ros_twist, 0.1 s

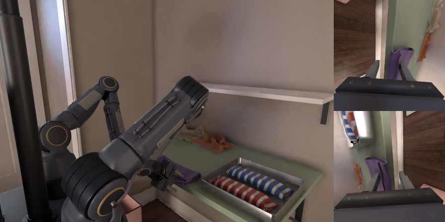R 468 -37 -3, 77 0 -64, -64 0 -77, 55. L 467 119 -3, 77 0 -64, 64 0 77, 55. Base. Camera -93 -622 489, 64 74 -22, 76 -65 -1

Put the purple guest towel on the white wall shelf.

right_twist: {linear: {x: -0.040, y: -0.003, z: -0.002}, angular: {x: 0.00, y: 0.00, z: 0.00}}
right_gripper: {position: 0.055}
left_twist: {linear: {x: -0.034, y: 0.007, z: -0.002}, angular: {x: 0.00, y: 0.00, z: 0.00}}
left_gripper: {position: 0.055}
cmd_vel: {linear: {x: 0.000, y: 0.000}, angular: {z: 0.00}}
